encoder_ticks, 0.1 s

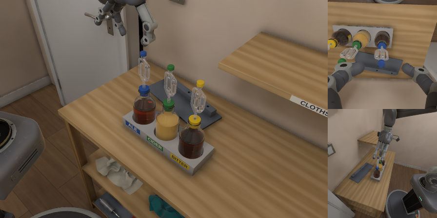R joints 51 0 15 106 -23 83 -124, 426 -260 399, 7 -3 -100, 44 90 0, 71, tips 0 -46 171, 30 124 157, 0 48 176, -30 124 157. Torso joints 769. Base. Camera -238 -528 754, 72 18 -67, 27 -96 3
2628,2046,2221,3251,1784,2994,638,71,0,-46,171,30,124,157,0,48,176,-30,124,157,769,0,0,2048

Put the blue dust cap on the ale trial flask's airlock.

2635,1971,2202,3295,1788,3036,591,80,0,-53,176,30,124,157,0,50,178,-30,124,158,769,0,0,2048
